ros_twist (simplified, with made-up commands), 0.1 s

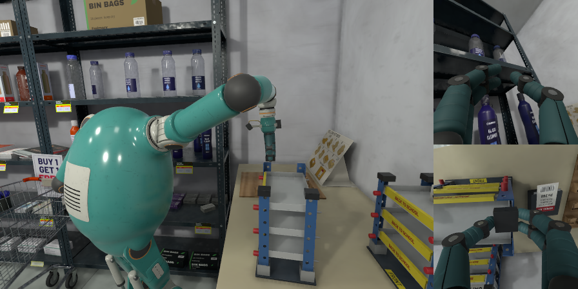R 289 -478 300, 1 -9 -100, 92 40 -3, 29, tips 0 -23 145, 12 23 146, -12 23 146. L 286 248 320, 50 -25 83, -5 -96 -26, 13, tips 0 15 145, 12 -15 146, -12 -15 146. Base. Camera -527 -853 539, 77 60 -21, 60 -80 -3

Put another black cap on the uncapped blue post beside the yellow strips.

right_twist: {linear: {x: -0.011, y: 0.042, z: -0.028}, angular: {x: -0.26, y: 0.09, z: 0.00}}
right_gripper: {position: 0.014}
right_thumb: {thumb_x: 0.000, thumb_y: 0.000, thumb_z: 0.000}
right_index: {index_x: 0.000, index_y: 0.000, index_z: 0.000}
right_middle: {middle_x: 0.000, middle_y: 0.000, middle_z: 0.000}
left_twist: {linear: {x: 0.000, y: 0.000, z: 0.000}, angular: {x: 0.00, y: 0.00, z: 0.00}}
left_gripper: {position: 0.013}
left_thumb: {thumb_x: 0.000, thumb_y: 0.000, thumb_z: 0.000}
left_index: {index_x: 0.000, index_y: 0.000, index_z: 0.000}
left_middle: {middle_x: 0.000, middle_y: 0.000, middle_z: 0.000}
cmd_vel: {linear: {x: 0.000, y: 0.000}, angular: {z: 0.00}}
